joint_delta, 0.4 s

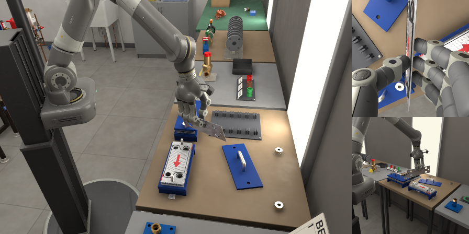R joints -8 27 -46 107 17 53 82, 558 -271 1041, 20 -8 -98, -85 -52 -13, 0, tips 0 -12 175, 30 11 178, 0 11 178, -30 11 178. Torso joints 784. Base. Camera 329 -1085 1647, 14 81 -58, 98 -21 -5

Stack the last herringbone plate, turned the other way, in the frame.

R511386433717764279629500t500505497i500497499m500497499r500497499 B500500500
